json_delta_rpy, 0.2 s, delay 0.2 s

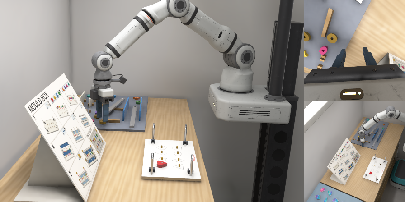R 639 277 67, 0 0 -100, -55 83 0, 47. Base. Camera 431 1720 537, 1 -96 -27, -100 -2 4

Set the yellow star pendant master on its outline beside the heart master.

{"arm": {"position": {"x": 28.7, "y": -36.7, "z": -0.5}, "rotation": {"roll": -0.1, "pitch": 0.0, "yaw": -0.7}}}
